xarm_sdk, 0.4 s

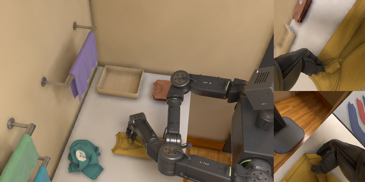R 361 3 829, 0 -51 -86, 0 86 -51, 34, tips 12 13 105, 17 62 106, 4 57 106, -10 59 102, -23 75 92. L 572 -92 833, 24 36 -90, 0 93 38, 0, tips 13 -35 105, 19 -44 106, 7 -44 106, -11 -38 102, -24 -40 92. Base. Camera 395 707 2121, 13 -65 -75, -98 -19 0
right.set_servo_cartesian([360.9, 3.4, 829.1, -149.6, 0.0, -180.0])
right.set_gripper_position(358)
right.move_thumb(12.4, 13.1, 104.8)
right.move_index(17.2, 62.2, 105.6)
right.move_middle(3.6, 57.2, 105.6)
right.move_ring(-10.0, 58.6, 102.2)
right.move_little(-23.4, 74.6, 91.9)
left.set_servo_cartesian([572.5, -92.3, 832.8, 157.3, 12.9, 174.8])
left.set_gripper_position(0)
left.move_thumb(13.5, -34.8, 105.4)
left.move_index(18.6, -43.9, 106.1)
left.move_middle(7.1, -43.7, 105.6)
left.move_ring(-10.8, -38.5, 101.7)
left.move_little(-23.5, -39.8, 91.8)
base.move(0.0, 0.0, 0.0)

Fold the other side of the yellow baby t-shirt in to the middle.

right.set_servo_cartesian([361.0, 6.1, 826.5, -149.7, 0.0, -180.0])
right.set_gripper_position(172)
right.move_thumb(12.4, 22.1, 104.8)
right.move_index(17.2, 52.2, 105.7)
right.move_middle(3.6, 47.4, 105.7)
right.move_ring(-10.0, 50.4, 102.2)
right.move_little(-23.5, 75.9, 91.5)
left.set_servo_cartesian([572.5, -92.2, 832.8, 157.3, 12.9, 174.8])
left.move_thumb(17.5, -70.9, 84.9)
left.move_index(15.3, -22.2, 95.8)
left.move_middle(4.4, -33.2, 99.8)
left.move_ring(-10.8, -38.3, 101.7)
